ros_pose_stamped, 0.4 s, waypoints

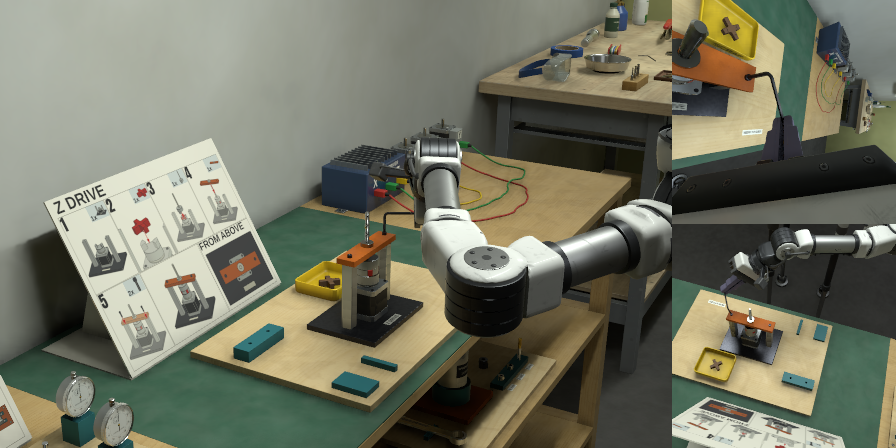R 708 -127 189, 39 -65 -65, 33 -56 76, 3. Base. Camera 24 1317 761, 48 -81 -35, -86 -51 0
pose: {position: {x: 0.7077, y: -0.1266, z: 0.1889}, orientation: {x: 0.875, y: 0.241, z: 0.113, w: 0.405}}
gripper: {position: 0.0029}
base: {forward: 0.0000, left: 0.0000, turn_left: 0.000}

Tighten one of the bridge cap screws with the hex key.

pose: {position: {x: 0.7037, y: -0.1201, z: 0.1878}, orientation: {x: 0.830, y: 0.229, z: 0.136, w: 0.490}}
gripper: {position: 0.0000}
base: {forward: -0.0001, left: 0.0000, turn_left: 0.000}
